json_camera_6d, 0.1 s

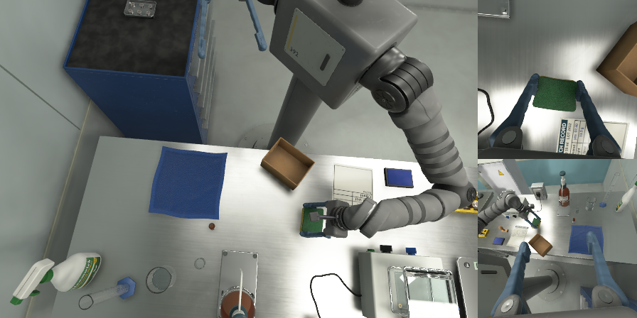R -15 -249 604, 12 92 38, -99 15 -7, 124. L 227 201 877, -36 23 90, 19 -93 32, 78. Camera 935, 3 -32 -95
{"right": {"position": [-0.015, -0.249, 0.604], "rotation": [0.120, 0.368, -0.922, -0.986, 0.153, -0.067], "gripper": 0.124}, "left": {"position": [0.227, 0.201, 0.877], "rotation": [-0.911, -0.288, -0.294, 0.191, -0.929, 0.317], "gripper": 0.078}}

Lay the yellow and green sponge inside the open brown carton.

{"right": {"position": [-0.015, -0.249, 0.604], "rotation": [0.120, 0.368, -0.922, -0.986, 0.154, -0.067], "gripper": 0.124}, "left": {"position": [0.220, 0.173, 0.854], "rotation": [-0.945, -0.123, -0.304, 0.028, -0.954, 0.298], "gripper": 0.077}}
